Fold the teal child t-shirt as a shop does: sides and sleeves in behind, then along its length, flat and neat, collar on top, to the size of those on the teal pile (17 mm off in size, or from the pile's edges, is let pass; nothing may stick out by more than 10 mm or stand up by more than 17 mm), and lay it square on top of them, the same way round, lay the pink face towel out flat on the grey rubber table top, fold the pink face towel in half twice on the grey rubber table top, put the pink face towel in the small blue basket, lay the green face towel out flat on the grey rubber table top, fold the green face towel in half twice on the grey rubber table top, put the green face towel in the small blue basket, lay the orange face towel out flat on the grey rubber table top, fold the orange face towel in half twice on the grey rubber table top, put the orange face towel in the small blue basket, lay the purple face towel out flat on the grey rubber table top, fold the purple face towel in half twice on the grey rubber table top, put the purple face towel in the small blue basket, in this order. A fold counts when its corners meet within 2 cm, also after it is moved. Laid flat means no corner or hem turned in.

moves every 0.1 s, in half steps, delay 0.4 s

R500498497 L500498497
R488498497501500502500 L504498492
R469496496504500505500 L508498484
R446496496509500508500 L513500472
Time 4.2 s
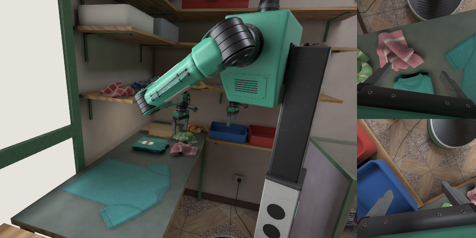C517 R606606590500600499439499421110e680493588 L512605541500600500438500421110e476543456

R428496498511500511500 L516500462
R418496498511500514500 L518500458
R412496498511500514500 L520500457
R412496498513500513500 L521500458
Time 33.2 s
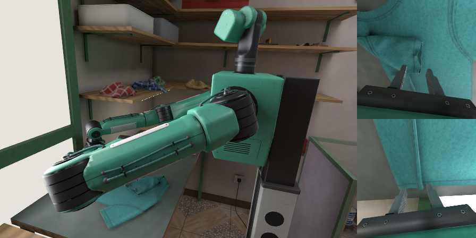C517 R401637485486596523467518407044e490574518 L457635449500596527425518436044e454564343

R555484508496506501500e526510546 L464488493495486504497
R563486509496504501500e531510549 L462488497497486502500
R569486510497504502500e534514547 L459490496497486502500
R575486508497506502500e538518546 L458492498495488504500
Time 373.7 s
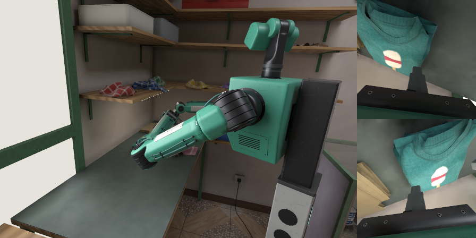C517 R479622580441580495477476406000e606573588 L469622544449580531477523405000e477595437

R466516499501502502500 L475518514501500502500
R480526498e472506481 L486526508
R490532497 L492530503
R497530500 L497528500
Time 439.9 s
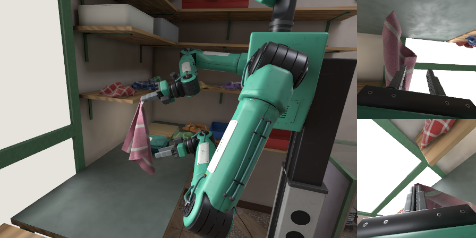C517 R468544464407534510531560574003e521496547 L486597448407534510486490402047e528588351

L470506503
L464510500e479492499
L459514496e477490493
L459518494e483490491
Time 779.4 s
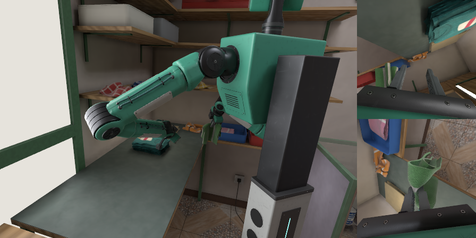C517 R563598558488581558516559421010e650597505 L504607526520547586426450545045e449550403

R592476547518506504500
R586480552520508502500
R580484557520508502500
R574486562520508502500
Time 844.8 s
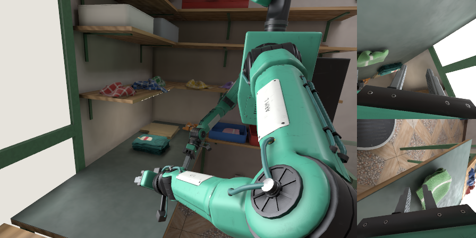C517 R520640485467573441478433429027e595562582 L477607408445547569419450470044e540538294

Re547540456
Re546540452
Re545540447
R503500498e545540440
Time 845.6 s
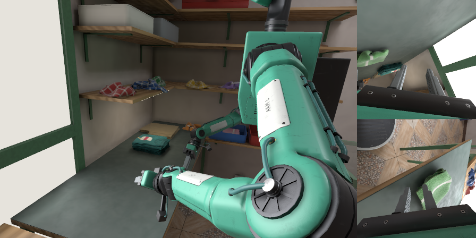C517 R520640485466573441479433429027e616579566 L477607408445547569419450470044e540538294

R501498502500498500500
hold
R504498502500500500497
R502498509498500501500
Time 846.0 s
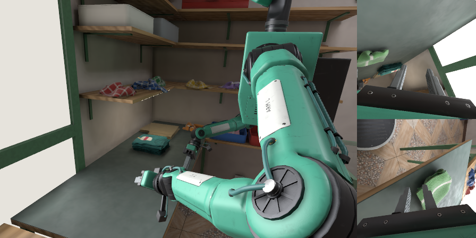C517 R520640485466573441479433429027e622585556 L477607407445547569419450470044e540538294

R502498519494500502496
R494500522491500505500
R486504521486500505500
R482504509486500505500
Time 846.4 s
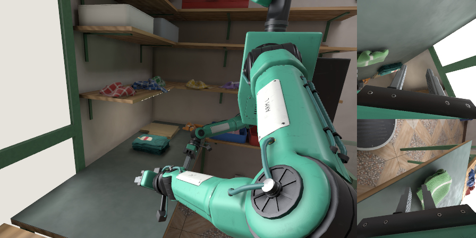C517 R520640485467573441479433429024e622584557 L477607408445547569419450470044e540538294

R483504498488502504500
R487504480
R491502469498500501497
R493500472500500500497
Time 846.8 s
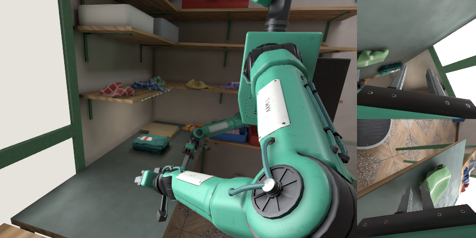C517 R518641490465567435481427435020e622583559 L477606408445547569419450470044e540538294

R495498481
R498498491
hold
hold
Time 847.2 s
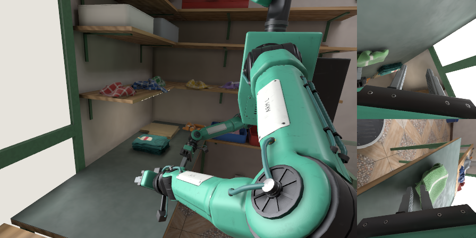C517 R515642486463564432482424438017e620585557 L477607408445547569419450470044e540538294

hold
hold
R502500503
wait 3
R503498500498500501493
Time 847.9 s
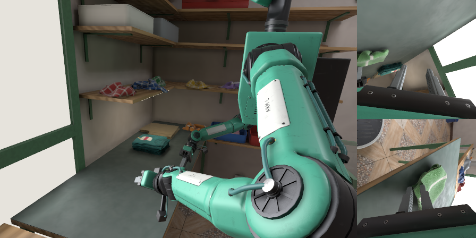C517 R514642483463564432482424438017e618586555 L477607408445547569419450470044e540538294

hold
R501500502500500500495
R501500502500500500497
R503498500500500500497
R503498500
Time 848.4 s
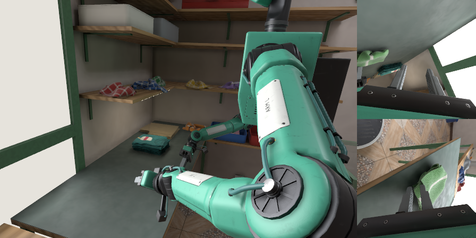C517 R514642483463564432482423438014e619586555 L477607408445547569419450470044e540538294

R503498500500500500497
hold
hold
R501500502500500500504
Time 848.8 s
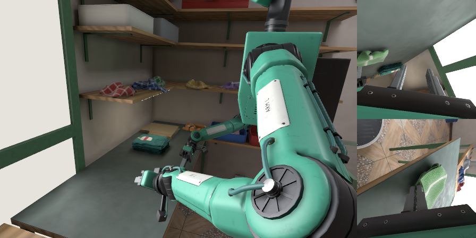C517 R514642484463564432482423438003e619586555 L477607408445547569419450470044e540538294

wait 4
R500484500505496506500
R500468500510492513500
R498456501515490519500
R498446501518488524500
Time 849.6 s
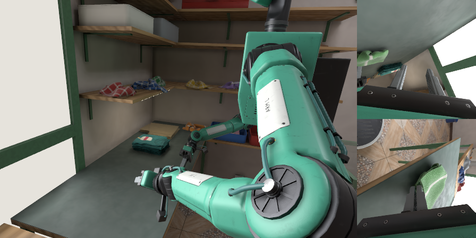C517 R514642484463564432482424438003e619586555 L477607408445547569419450470044e540538294

R497442500522488526500
R494444499522488526500
R494448499520488525500
R494452499520486525500
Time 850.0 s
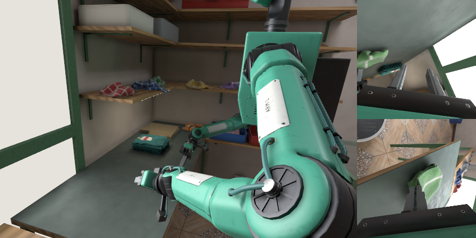C517 R514636484461565435491427432003e619584557 L477607408445547569419450470044e540538294

R494454499524486524500
R493456498524486524500
R493458498523486523500
R492458496524488522500
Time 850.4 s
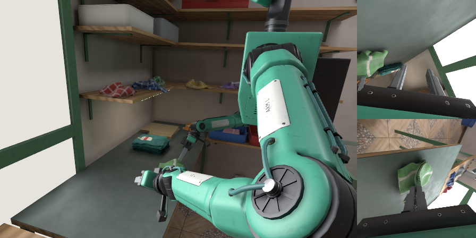C517 R513624484454567442511439421003e620582560 L477607408445547569419450470044e540538294

R489460496524488522500
R489460496523486523500
R489462496523486523500
R489462496524486522500
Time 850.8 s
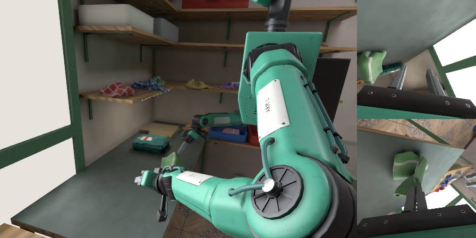C517 R511615483447568448529457414003e618582562 L477607408445547569419450470044e540538294

R486462495524486522500
R485462494523486523500
R487462493523486523500
R487464493524488522500
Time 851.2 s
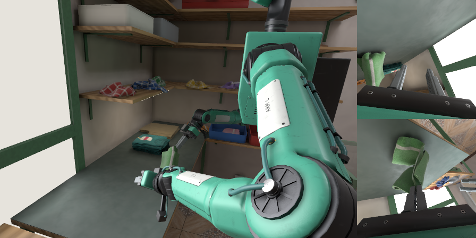C517 R508606482441567455543479412003e615582562 L477607408445547569419450470044e540538294

R485462491524488522500
R485462494524486522500
R485462494526486520500
R487464493526488518500
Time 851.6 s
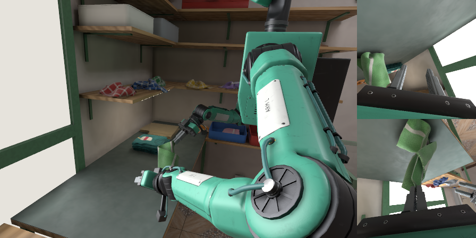C517 R505598481434564461554503416003e610582562 L477607408445547569419450470044e540538294

R487464490529490515500
R485466491530490512500
R492478496518494506500
hold
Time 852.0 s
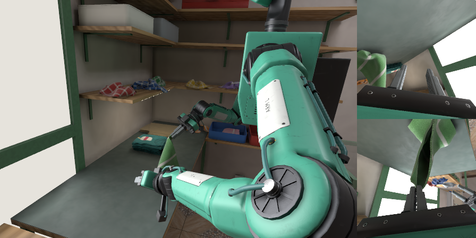C517 R501590479428560466559528424003e603582562 L477607408445547569419450470044e540538294

hold
R504498502
hold
R499492498505498504500
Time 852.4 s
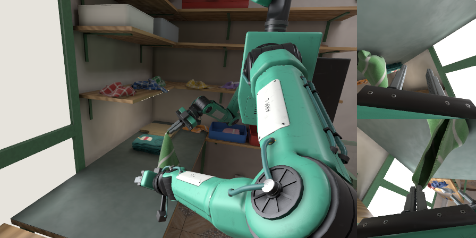C517 R498584477425559472560546435003e594583561 L477607408445547569419450470044e540538294

R491480495517494509500
R484468489529490511500
R483462488531490511500
R482462486530490512500
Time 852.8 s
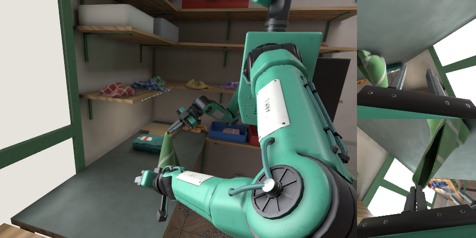C517 R498584477425560472561547435003e594583561 L477606408445547569419450470044e540538294

R482464486531490514500
R482464486533490513500
R482462486531490511500
R480464488530490512500
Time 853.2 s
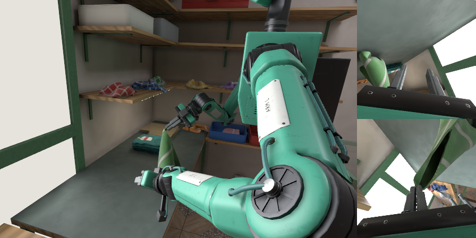C517 R495578475422558478560561449003e585582559 L477607408445547569419450470044e540538294

R479464486531490514500
R481464485531488514500
R479466483530488512500
R479468483530490512500
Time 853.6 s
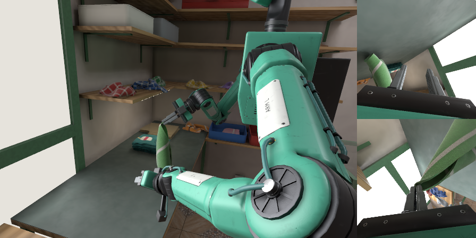C517 R490570472418555486557577470003e571580556 L477607408445547569419450470044e540538294

R479468483533490513500
R479468483531490511500
R478468484532492508500
R478472484534492504500
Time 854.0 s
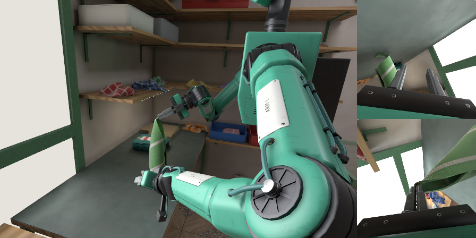C517 R485563468414549491550586494003e559576553 L477607408445547569419450470044e540538294

R479472483534494504500
R478472482534494504500
R476474483534492504500
R476474483534492504500
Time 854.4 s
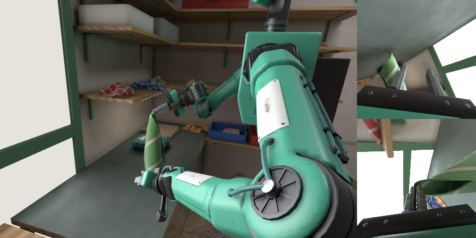C517 R479557464410544496542589519003e548569550 L477607408445547569419450470044e540538294

R475474481534494504500
R474474480534494504500
R474476480535494503500
R477478480532494503500
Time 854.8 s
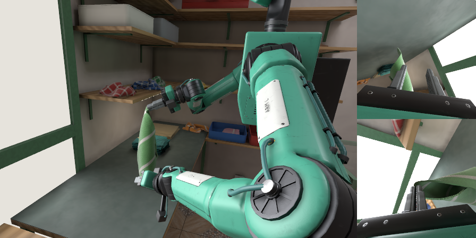C517 R474551460409541503538582543003e536561545 L477607407445547569419450470044e540538294

R483484485522496503500
R491488492514496502500
hold
hold
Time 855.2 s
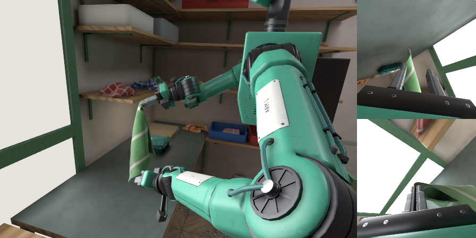C517 R468547456408537508534570562003e526552540 L477607408445547569419450470044e540538294

R504498502501500502500
hold
hold
hold
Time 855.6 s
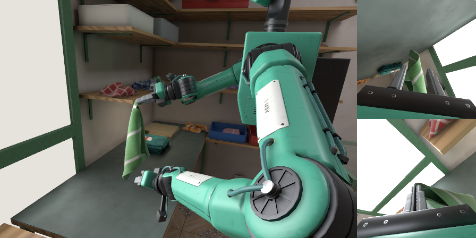C517 R464544453407535511531560574003e522547538 L477607407445547569419450470044e540538294

hold
hold
hold
hold
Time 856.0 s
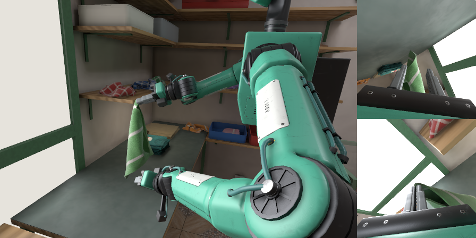C517 R465544453407534511531560574003e522547538 L477607408445547569419450470044e540538294

hold
hold
hold
hold
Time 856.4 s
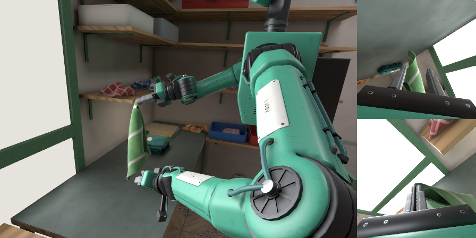C517 R465544453407534511531560574003e522547538 L477607408445547569419450470044e540538294

hold
hold
hold
hold
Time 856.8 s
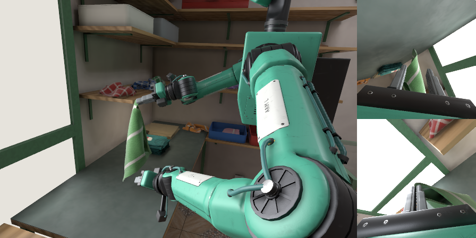C517 R465544453407534511531560574003e522547538 L477607408445547569419450470044e540538294

hold
hold
hold
hold
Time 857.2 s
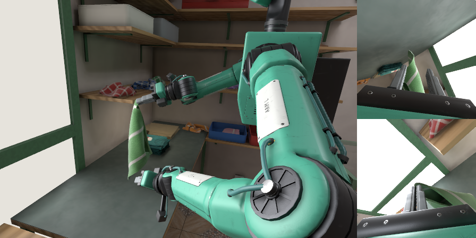C517 R465544453407534511531560574003e522547538 L477607408445547569419450470044e540538294

hold
hold
hold
hold
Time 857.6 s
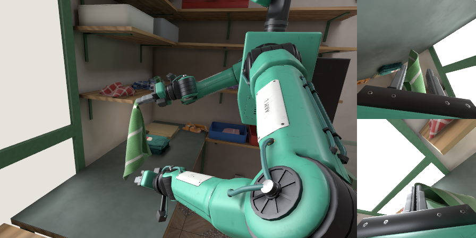C517 R465544453407534511531560574003e522547538 L477607408445547569419450470044e540538294

hold
hold
hold
hold
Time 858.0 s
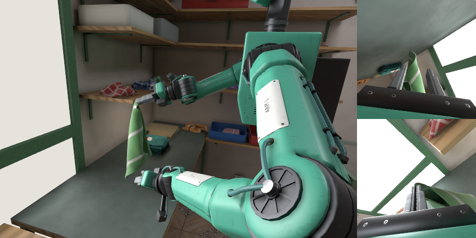C517 R465544453407534511531560574003e522547538 L477607408445547569419450470044e540538294

hold
hold
hold
hold
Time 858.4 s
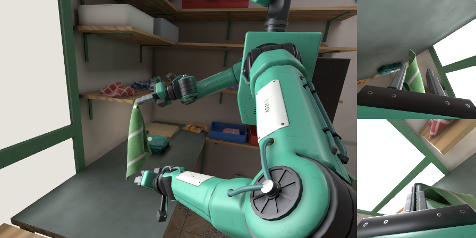C517 R465544453407534511531560574003e522547538 L477607408445547569419450470044e540538294

hold
hold
hold
hold
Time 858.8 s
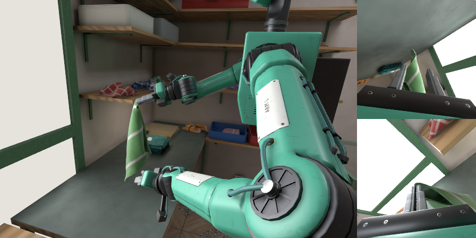C517 R465544453407534511531560574003e522547538 L477607408445547569419450470044e540538294

hold
hold
hold
hold
